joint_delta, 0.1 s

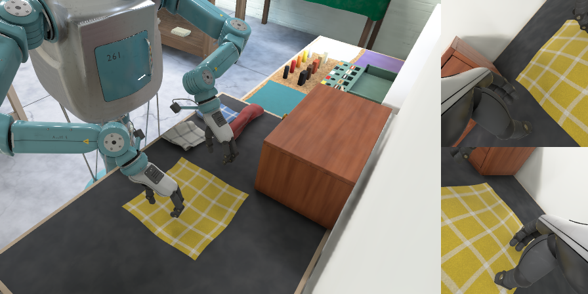R joints 73 55 -83 106 45 -53 49, 541 -232 41, 0 1 -100, 97 25 0, 52, tips 16 10 125, 21 77 126, 4 78 126. L joints 81 13 -89 92 37 -78 78, 541 -11 64, 0 0 -100, -99 10 1, 46, tips 15 -16 124, 21 -77 125, 4 -78 125. Torso joints 275. Base. Camera 925 -550 687, -43 61 -67, 78 62 6

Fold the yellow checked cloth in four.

R494510507470496504518496t500505500m500499500 L484440493428481499526499t500500500i500500500m500501500
